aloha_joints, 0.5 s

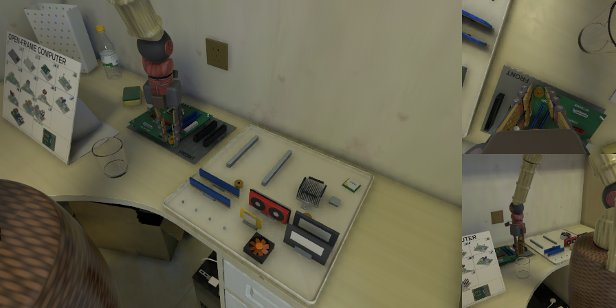R joints 4 32 40 83 1 26 168, 590 -36 832, -1 1 -100, -13 99 1, 29. Torso joints 313. Base. Camera -2 -407 1379, 70 21 -68, 29 -96 0
[0.069, 0.553, 0.690, 1.451, 0.013, 0.453, 2.926, 0.22, 0.313, 0.000, 0.000, 0.000]

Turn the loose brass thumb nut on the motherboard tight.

[0.067, 0.551, 0.690, 1.452, 0.005, 0.452, 2.395, 0.22, 0.313, 0.000, 0.000, 0.000]
